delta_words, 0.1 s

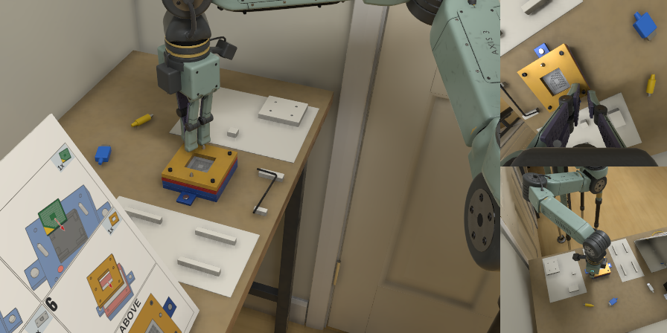R -79 548 728, 0 100 0, -67 0 74, 13. Base. Camera 594, 2 64 76, 100 -3 0

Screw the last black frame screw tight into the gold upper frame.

R left 3 up 7 away 1 ccw 23 B500500500
